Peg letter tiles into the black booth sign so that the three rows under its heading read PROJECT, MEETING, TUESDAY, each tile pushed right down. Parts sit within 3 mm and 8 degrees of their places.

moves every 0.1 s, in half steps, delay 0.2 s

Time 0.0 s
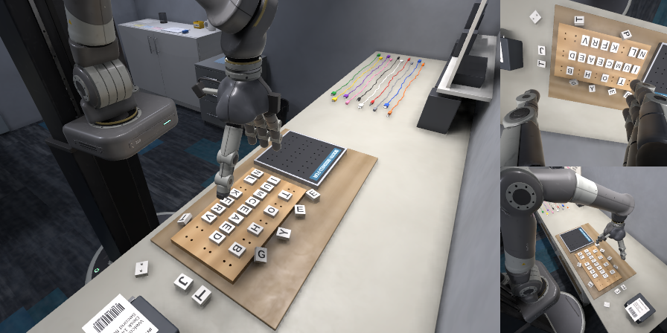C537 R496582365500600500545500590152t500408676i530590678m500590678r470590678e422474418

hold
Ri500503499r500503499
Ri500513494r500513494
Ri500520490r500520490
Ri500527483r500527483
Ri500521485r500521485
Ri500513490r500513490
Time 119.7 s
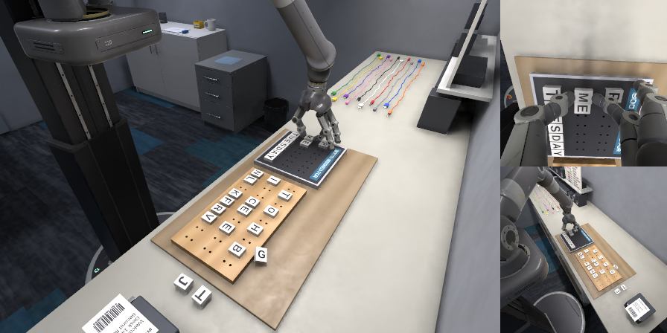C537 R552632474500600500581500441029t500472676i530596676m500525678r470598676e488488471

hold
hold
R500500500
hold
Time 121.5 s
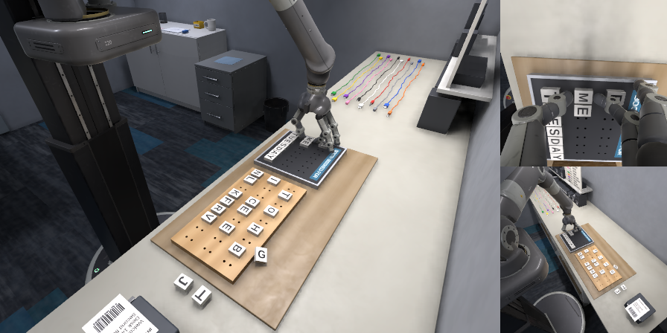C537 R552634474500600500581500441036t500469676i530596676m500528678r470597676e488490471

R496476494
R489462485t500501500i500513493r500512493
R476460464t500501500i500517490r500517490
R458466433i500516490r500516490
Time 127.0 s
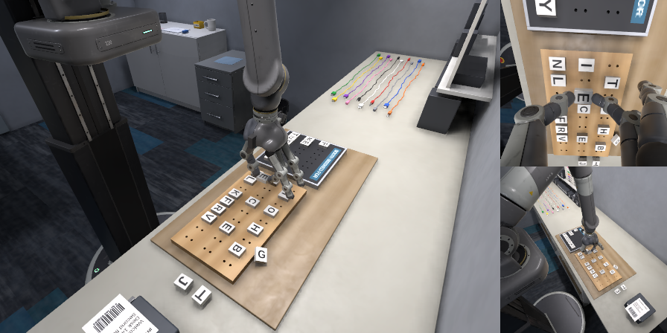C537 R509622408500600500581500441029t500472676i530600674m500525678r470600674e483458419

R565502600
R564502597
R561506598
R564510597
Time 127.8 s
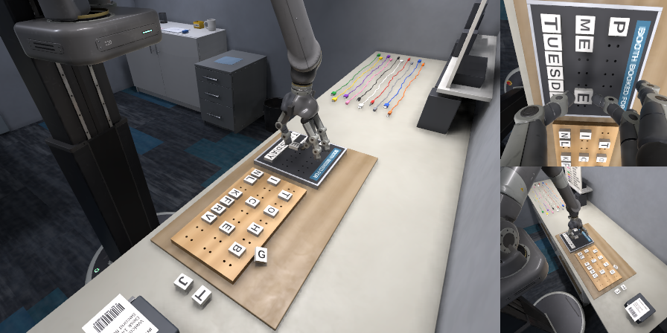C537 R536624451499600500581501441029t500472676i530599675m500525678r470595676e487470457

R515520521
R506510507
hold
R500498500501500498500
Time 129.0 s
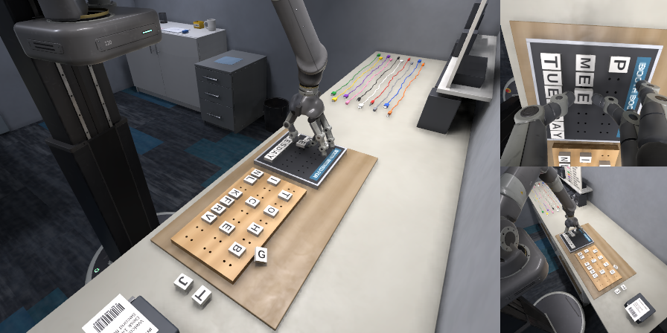C537 R543631462500600500581500441029t500472676i530599675m500525678r470595676e488479464

R501510498
R499512497
R498510499
hold
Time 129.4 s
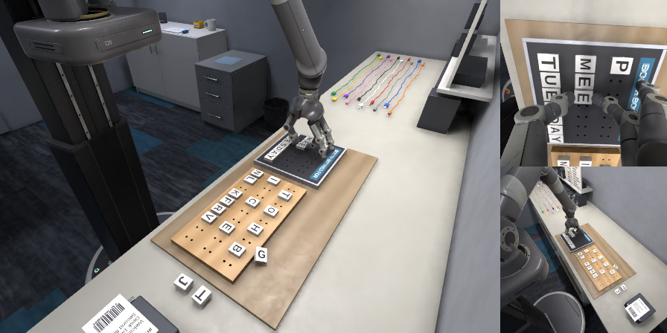C537 R543633462500600500581500441029t500472676i530599675m500525678r470595676e489482464

hold
R500502500t500504499i500499500m500494499
Rt500501500i500499500m500499500
Rt500499500i500501500m500501500
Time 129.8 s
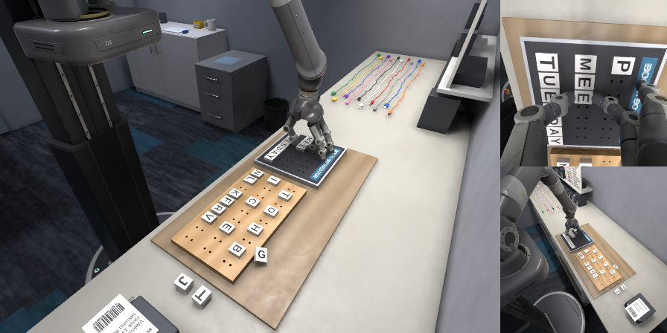C537 R543634462500600500581500441029t500472676i530598675m500525678r470595676e489482464

Rt500497500i500501500m500502500
Rt500496500m500503500
hold
Rt500497500m500502500
hold
R500498500m500502500
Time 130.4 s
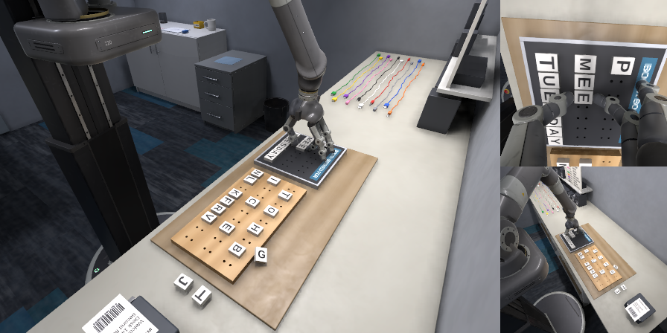C537 R543634462500600500581500441035t500470676i530599675m500528678r470595676e489482464

R500490500t500498501
R497476497m500501500
R495460485t500499500i500512493r500513493
R489454463t500501500i500515491r500517491
R477462430i500514491r500517490
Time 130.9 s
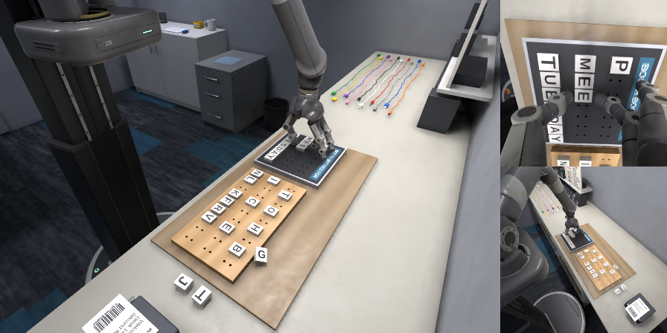C537 R543632462500600500581500441039t500467676i530599675m500529678r470595676e489480464

R467472402i500511491r500515490
R464480388i500510492r500513490
R462488387i500509492
R462496387i500506495r500505496
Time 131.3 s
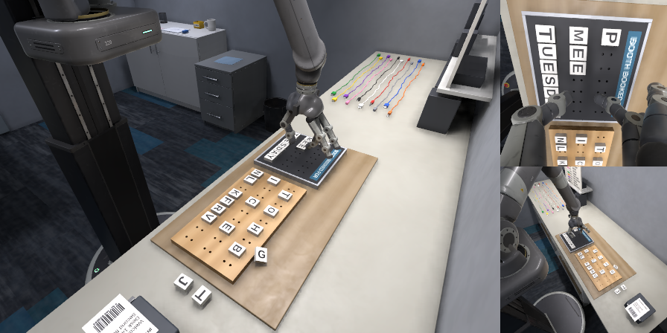C537 R538623448501600500581499441038t500468676i530615665m500529678r470615665e488469455

R462502387
R463506385r500501499
R462512387i500501499
R465518401
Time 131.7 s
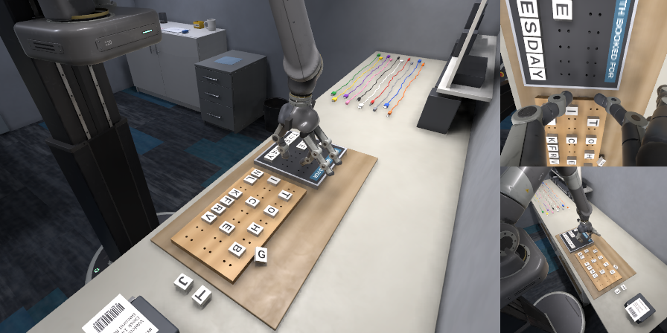C537 R530622423501600500581500442038t500468676i530624657m500529678r470625657e488464436

R472524421r500503497
R484528450
R492524473
R497512490
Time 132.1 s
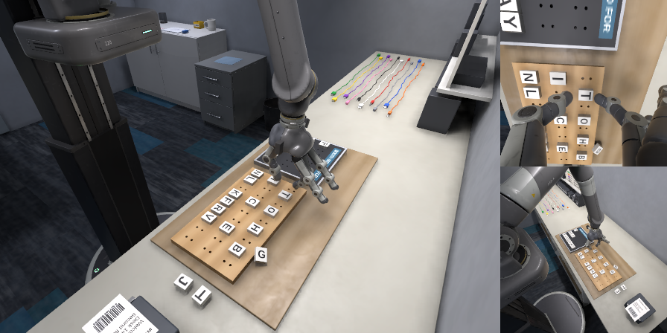C537 R523626401500600500581500441038t500468676i530625657m500529678r470622660e487466418

R500502496
hold
hold
R501502503
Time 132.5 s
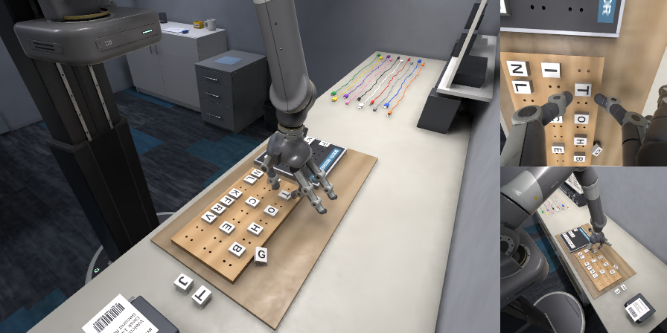C537 R522629397500600500581500441038t500468676i530625657m500529678r470622660e487469415

R502504505
R502508505
R502508505
R503510503
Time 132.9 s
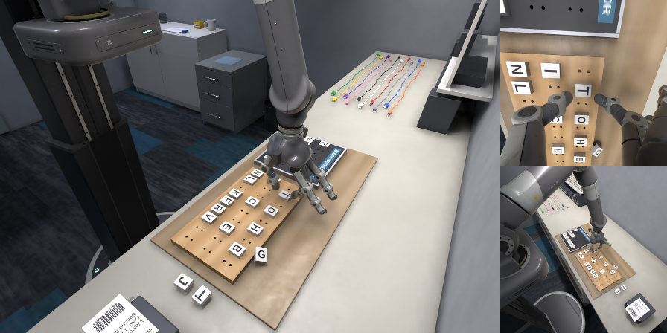C537 R522630398500600500581500441038t500468676i530625657m500529678r470622660e487470415

R501510503
R500510500
R500510500
R500512500
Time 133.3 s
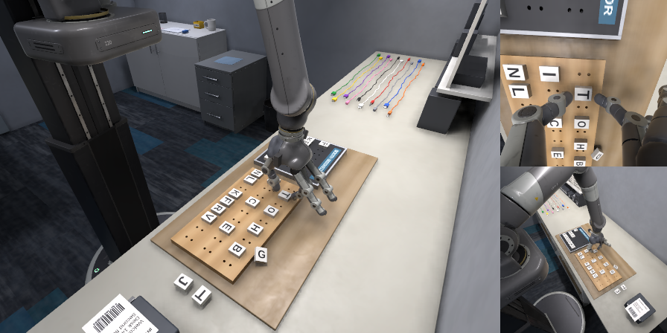C537 R522632398500600500581500441038t500468676i530625657m500529678r470622660e488472416

R500508500
hold
hold
Rt500506500m500495500r500503497
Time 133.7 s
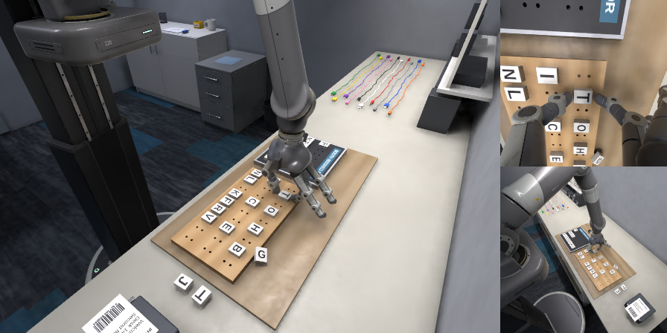C537 R522634398500600500581500441038t500468676i530625657m500529678r470622659e488474415

hold
Rt500506500m500495500
Rt500502500m500499500r500503497
R500502500t500504498i500497502m500494498r500502498
Rt500507497i500493506m500490496r500498502
R500496500i500492506m500489497r500494505
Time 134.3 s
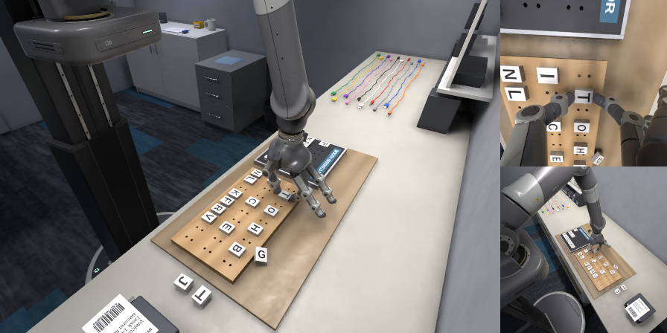C537 R522634398500600500581500441031t500472677i530625657m500526678r470621660e488474415

R500486500t500507498i500492506r500492506
R501470507i500492506r500492506
R506456522i500492505r500494504e495464533
R516454552i500492505r500494504e496460557
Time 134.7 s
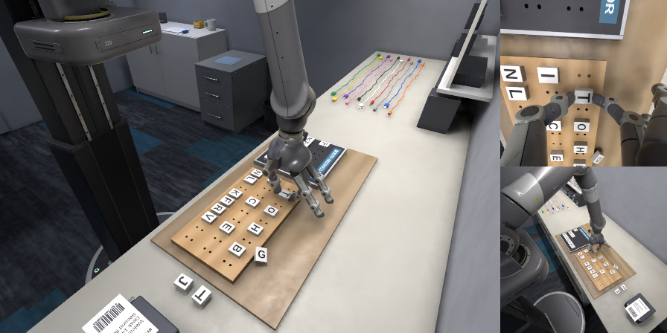C537 R522633398500600500581500441029t500473676i530616663m500525678r470615665e488472415

R525464588i500492505r500495503
R532476612i500493504r500495503
R535486620i500493504r500496502
R536496623i500493504r500496502
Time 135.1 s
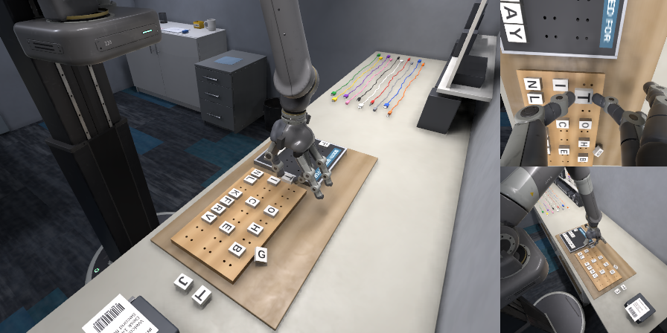C537 R525624410501600500581500441029t500473676i530607669m500525678r470607670e487465426

R534504622i500494503r500496502
R533512615i500494503r500496502
R530520605
R524526583r500496502
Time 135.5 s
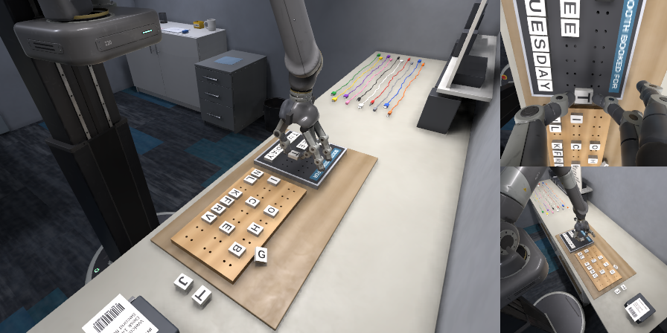C537 R533622437500600500581500441029t500473676i530598674m500525678r470602673e488466448

R516530552
R508524523
R501510507
hold
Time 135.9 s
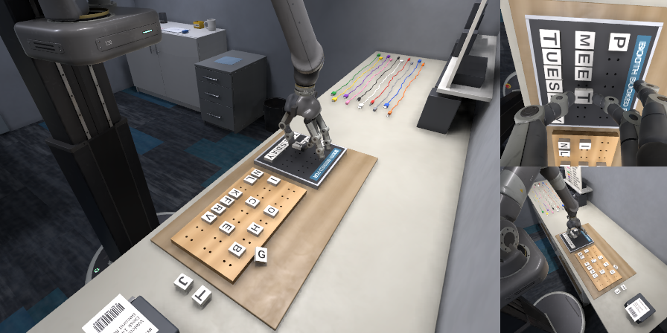C537 R539628455500600500581500441029t500473676i530595676m500525678r470598675e488474461

hold
hold
R501504498
R501508498
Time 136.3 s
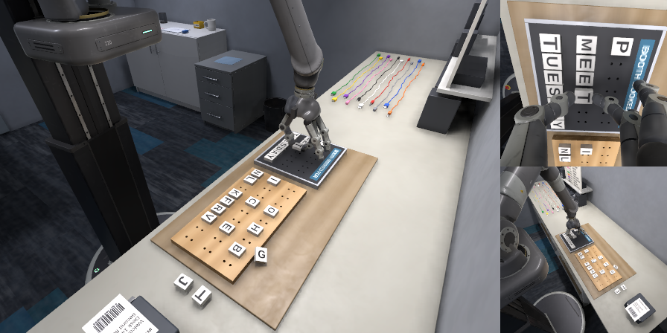C537 R539629456500600500581500441029t500473676i530595676m500525678r470597675e488475461

R499510497
R500510500
R500510500
R500510500
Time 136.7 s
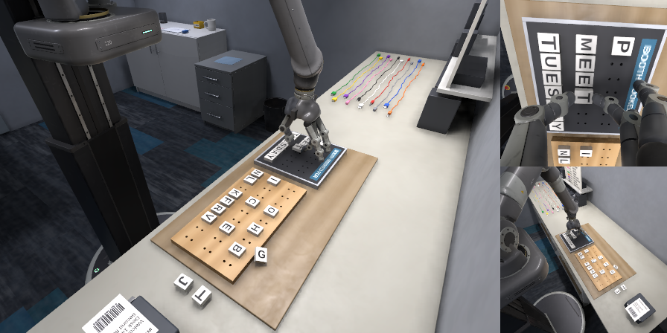C537 R539631456500600500581500441029t500473676i530595676m500525678r470597675e489477461

R498512499
R498512499
R500508500
R500504500
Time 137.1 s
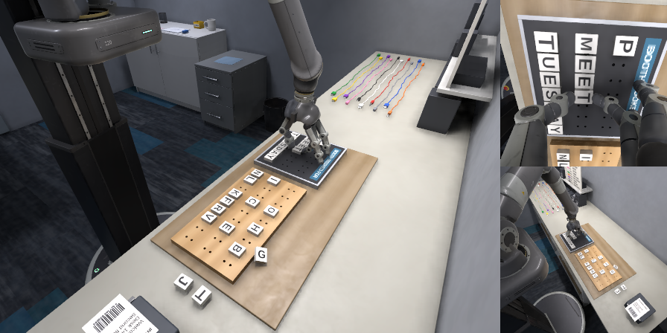C537 R539633456500600500581500441029t500473676i530595676m500525678r470597675e489479461

R500500500
hold
hold
hold
hold
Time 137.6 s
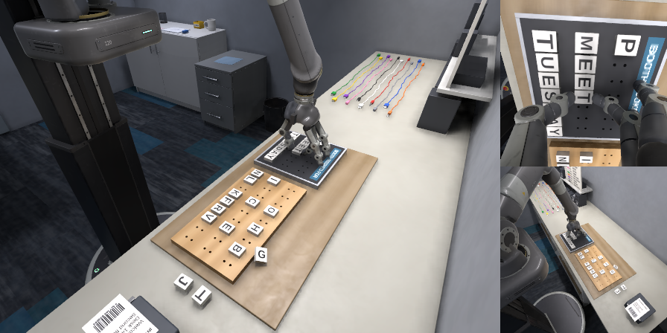C537 R539634456500600500581500441029t500473676i530595676m500525678r470597676e489480461

hold
Rt500505499m500492498r500499500
Rt500502499m500497499
Rt500499500m500501500r500501500
Rt500498500m500502500r500501500
Rt500497500m500503500
hold
Rt500498500
Rt500498500
R500498500
R500492500
R499482497
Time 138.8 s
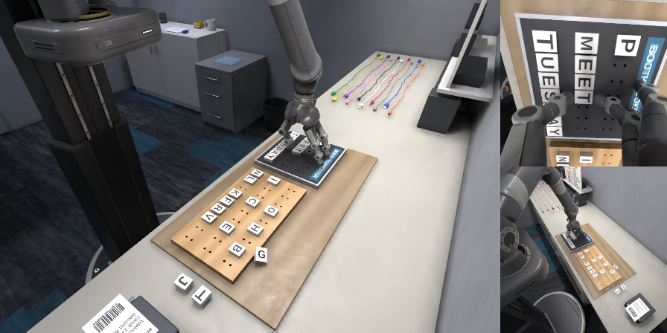C537 R539634456500600500581500441037t500469676i530595676m500529678r470598676e489480461

R496468494i500512494r500511494
R492458484i500517491r500516491
R477456456i500517490r500515490
R459464427i500516489r500511492
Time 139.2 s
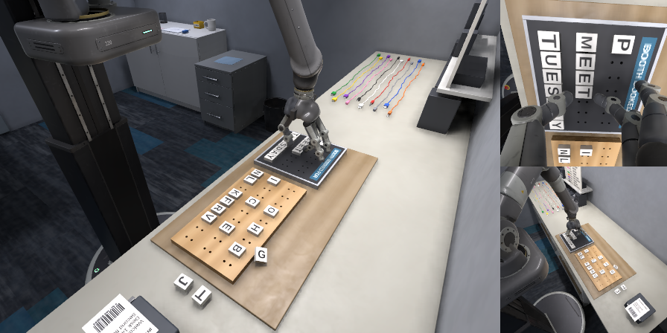C537 R538629455500600500581500441037t500468676i530601673m500529678r470604673e488476460

R448476410i500513491r500510492
R444488404i500510492r500510492
R442500403499498502500
R445508406
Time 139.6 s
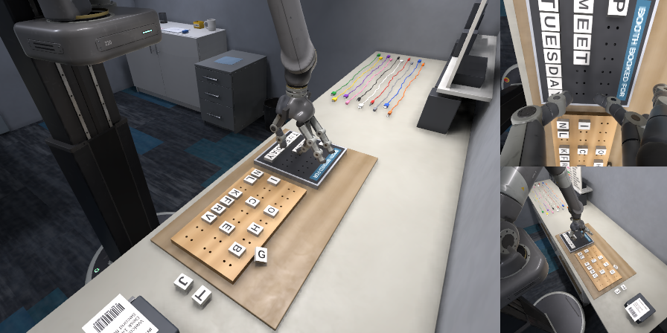C537 R529622439501600500581499441037t500468676i530621660m500529678r470619662e487465450

R452516416r500501499
R460524430
R471530454
R485528474
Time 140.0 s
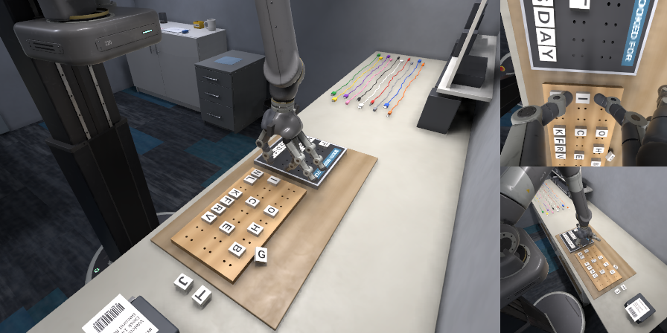C537 R518625419500600500582500442037t500468676i530624657m500529678r470624658e487462433

R493516491
hold
hold
hold
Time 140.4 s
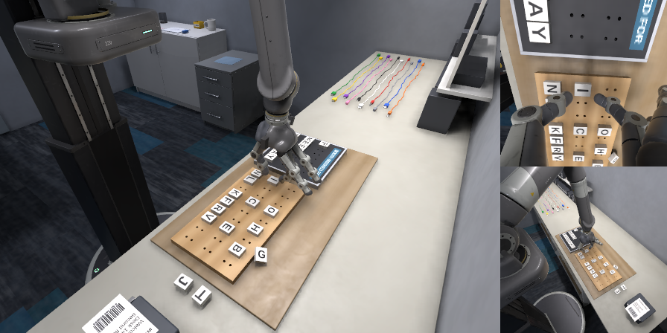C537 R515629414500600500582500442037t500468676i530624657m500529678r470624657e488466425

R502502501
R501504503
R502508505
R504510506500502500500
R502510505
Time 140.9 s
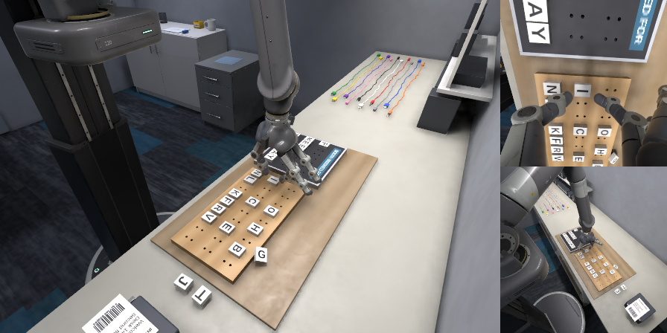C537 R515630414500600500582500442037t500468676i530624657m500529678r470624657e488466426

R499510502
R498510499
R501510498
R500510500
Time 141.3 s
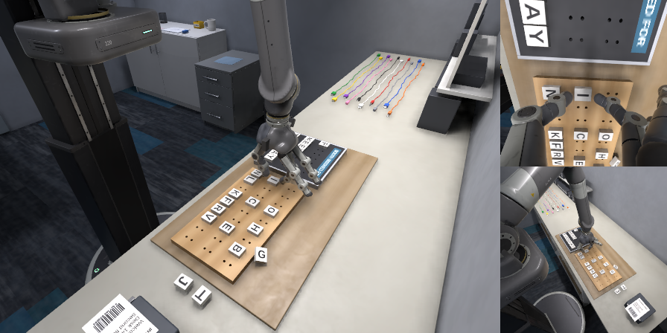C537 R515632415500600499581500442037t500468676i530624657m500529678r470624657e489468427

R500510500
R500506500
hold
hold
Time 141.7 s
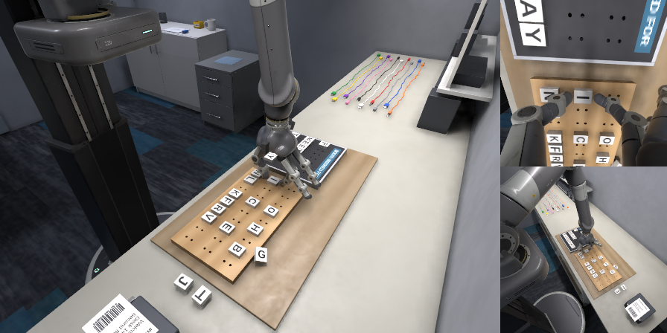C537 R515634415500600500581500441037t500468676i530624657m500529678r470624657e489470426

Rt500505500m500495500
hold
Rm500495500
Rt500501500m500499500
Rt500503499i500498502m500495498r500498501
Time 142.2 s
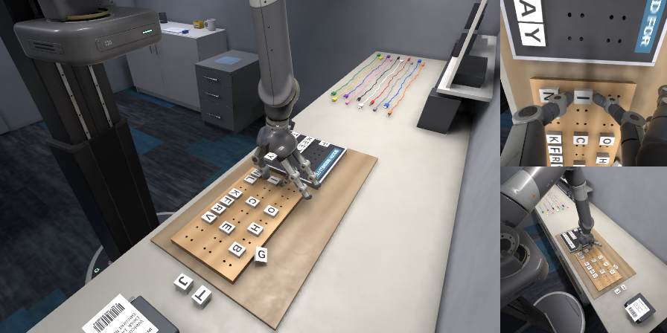C537 R515634415500600500581500441032t500471676i530624657m500526678r470624657e489470426

Rt500506498i500494505m500490497r500494505
R500500500i500493506m500490497r500493506
R501492498t500507498i500492506m500490497r500492506
R502478501i500492506r500492506
R505462509i500492506r500492506
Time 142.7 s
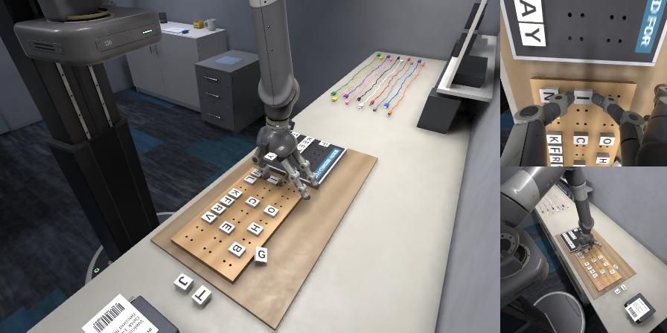C537 R515634415500600500581500441029t500472676i530619661m500524678r470620661e489470426

R512452522i500492505r500492505
R529456555i500492505r500492505
R548468584i500492505r500492505
R556484601i500492505r500492505
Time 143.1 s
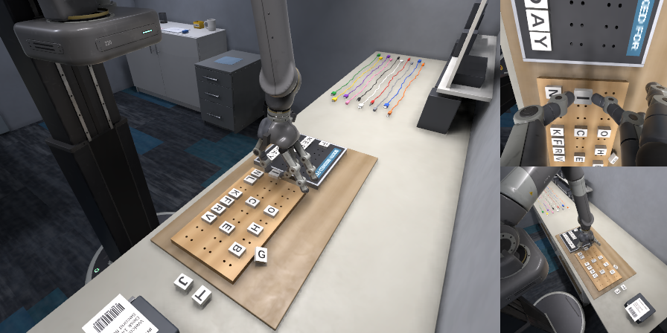C537 R517627417500600500581500441029t500472676i530610668m500524678r470610669e487464429

R555498603i500492504r500493503
R551514592
R543526576r500497501
R528532548i500497501r500497501
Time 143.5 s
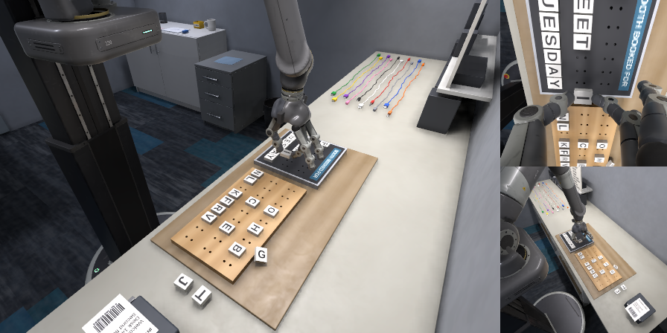C537 R528623438500600500581500441029t500472676i530600674m500524678r470599675e487464448

R514530525
R505516509
R501504503
hold
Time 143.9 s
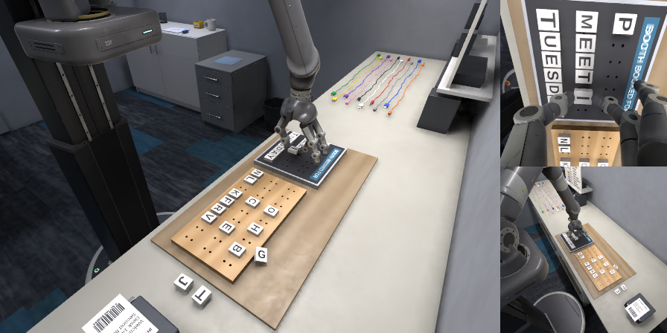C537 R535629450499600499581500441029t500472676i530595676m500524678r470595676e488473457

R498500499501500498500
hold
hold
hold
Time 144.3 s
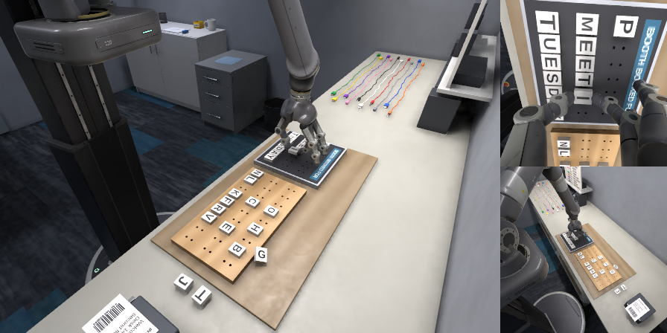C537 R535630450500600500581500441029t500472676i530595676m500524678r470595676e489473457

R501504498
R501510498
R499512497
R500510500
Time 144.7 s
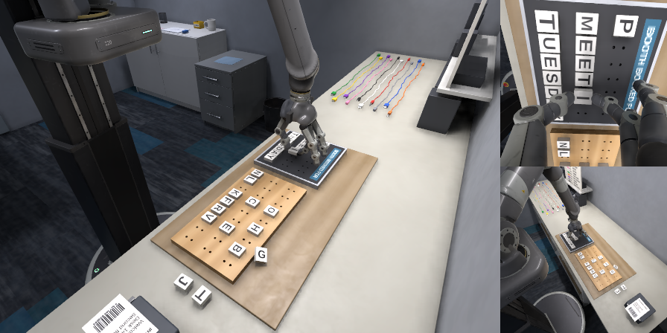C537 R535630450500600500581500441029t500472676i530595676m500524678r470595676e489473456

R500510500
R500512500
R498512499
R498510499
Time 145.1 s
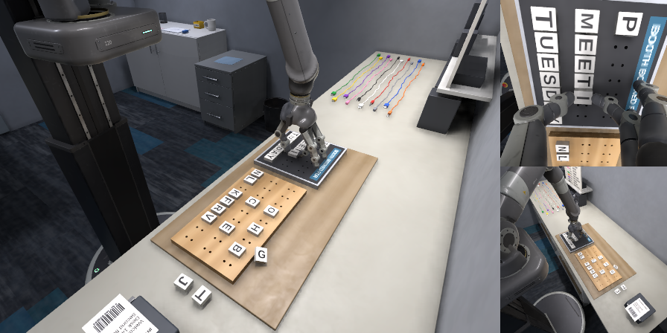C537 R535633450500600500581500441029t500472676i530595676m500524678r470595676e489476456

R500504500
hold
hold
Rt500505499m500494499
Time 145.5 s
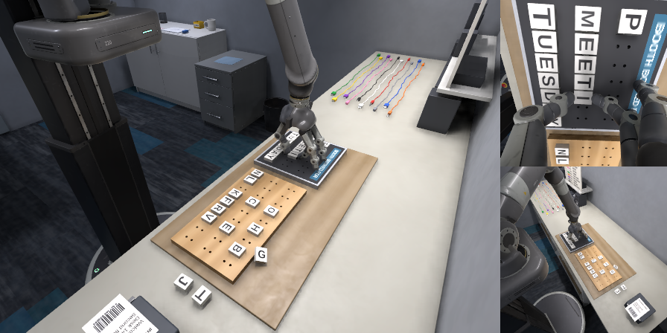C537 R535634450500600500581500441029t500472676i530595676m500524678r470595676e490477456

Rt500501500m500498500
Rt500499500m500501500
Rt500497500m500502500
R500502500t500497500m500502500
hold
Rt500498500
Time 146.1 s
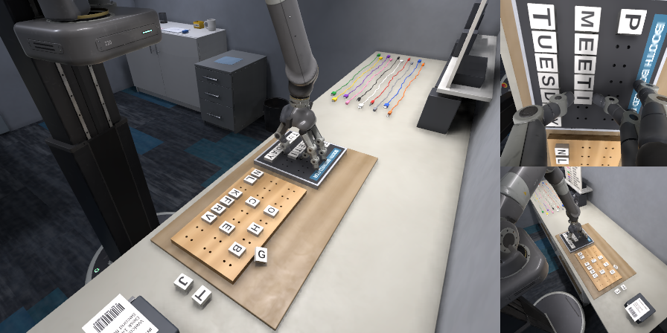C537 R535634450500600500581500441033t500470676i530595676m500526678r470595676e490477456

Rt500498500m500502499
R500500500
R500490500m500501500
R499478497t500498500
R490460492t500500501i500514493m500501501r500514493
R475452481i500520489r500517491
R448454457i500522486r500520488
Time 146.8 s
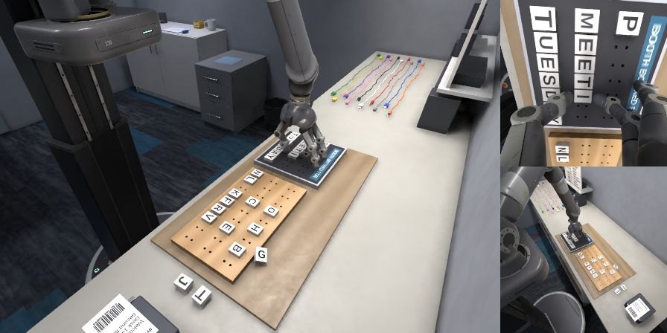C537 R535632450500600500581500441037t500468675i530595676m500528678r470595676e489475456

R423466434i500515489r500515489
R410484424i500510492r500512491
R407500425501502503500i500506495r500508494
R413514432i500504497
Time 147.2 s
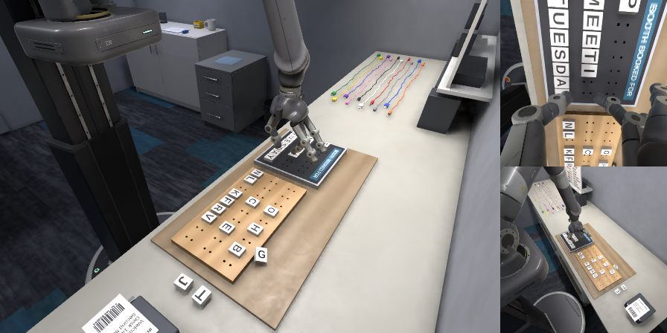C537 R524623441501600500581499442037t500468676i530618663m500529678r470616664e486462449

R429524441r500501499
R453532461
R475530481r500502498
R490518492
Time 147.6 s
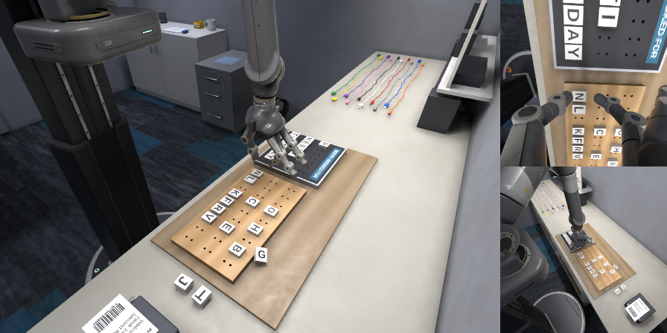C537 R506625426500600500581500441037t500469676i530625657m500529678r470623658e485459432

hold
hold
hold
hold
